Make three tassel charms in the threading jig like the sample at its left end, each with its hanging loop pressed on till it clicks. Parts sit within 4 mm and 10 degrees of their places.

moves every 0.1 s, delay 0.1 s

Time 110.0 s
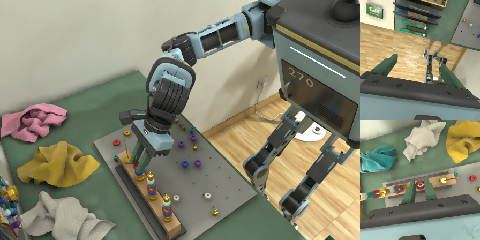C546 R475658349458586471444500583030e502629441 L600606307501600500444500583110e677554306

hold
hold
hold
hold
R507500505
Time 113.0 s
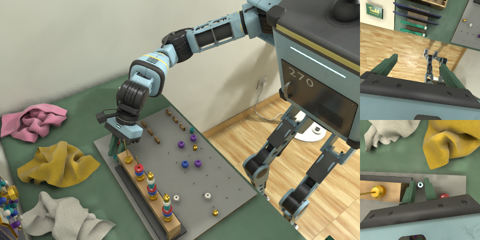C546 R452683376467586461424500565023e501638468 L600606307501600500444500583110e677554306

R500503500
hold
R500500500500500500487
hold
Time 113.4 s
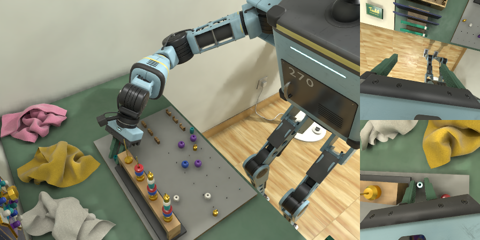C546 R452686376467586461424500565023e501639468 L600606307501600500444500583110e677554306

hold
hold
R500498500500500500494
R500490500
R500480500500501500500
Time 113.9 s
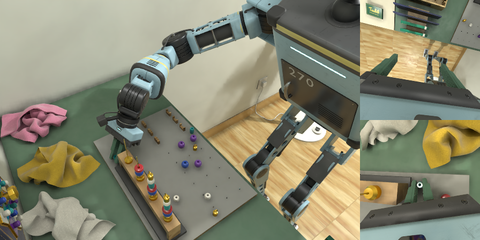C546 R452685376467586461424500565014e501639468 L600606307501600500444500583110e677554306

R501466500e494483501
R502457500500502500500
R508452499500503500500
R515454498500504500500
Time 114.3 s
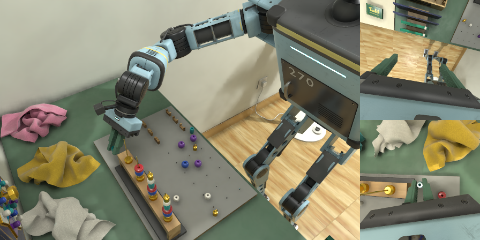C546 R452672376465586461426500567014e499633469 L600605307501600500444500583110e677553306

R523456497500505500500
R530461495501506499500
R535469487501507499500
R537476478500507500500
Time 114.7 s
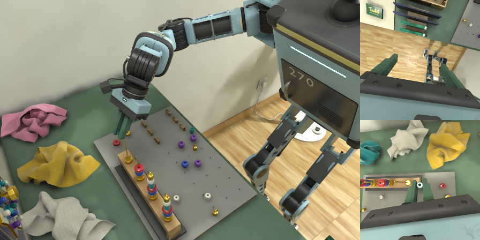C546 R462653375463586464431500572014e497627468 L600606307501600500444500583110e677553306

R535483470500507500500
R532488466500507499500
R526491466501506499500
R519492469500505500500
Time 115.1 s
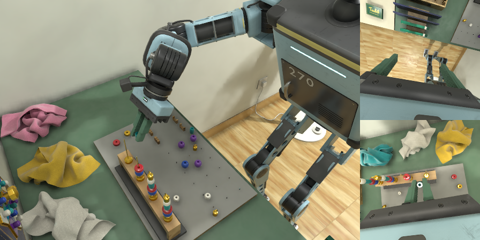C546 R476645363459586468439500579014e498624454 L600606307501600500444500583110e677553306

R507494477
R496496486500502500500
R493497493
R496498497
